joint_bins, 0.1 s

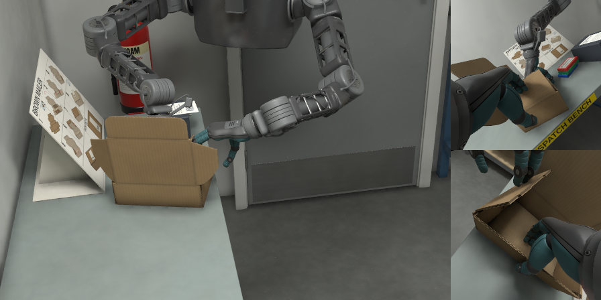R joints 85 23 -95 78 71 -64 44, 625 -45 845, -22 -6 -97, 93 28 -23, 53, tips 14 13 124, 21 81 125, 4 81 125, -13 82 122. L joints 56 24 -36 66 97 -74 -61, 651 95 929, 6 -40 -91, -16 90 -41, 64, tips 15 -7 124, 21 -85 125, 4 -87 125, -13 -88 122. Torso joints 265. Base. Camera 2157 675 1897, -81 -29 -51, -31 95 -5

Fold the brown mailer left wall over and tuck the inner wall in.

128 128 128 128 128 128 128 166 128 128 128 128 128 128 128 128 128 128 128 128 127 125 128 125 128 130 126 178 128 128 128 128 127 128 128 128 128 128 128 128 128 128 128 128
